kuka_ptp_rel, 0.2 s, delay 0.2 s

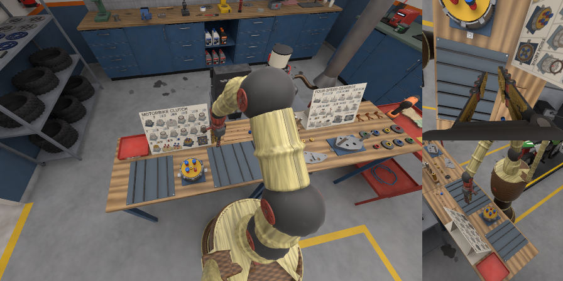R joints -4 11 36 96 1 36 78, 549 42 131, 0 1 -100, 97 26 0, 27. Torso joints 321. Base. Camera 47 178 926, 55 -11 -83, -20 -98 0

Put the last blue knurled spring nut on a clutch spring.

PTP_REL {A1 4.26, A2 3.01, A3 -0.66, A4 -3.10, A5 -0.02, A6 0.75, A7 -16.49}
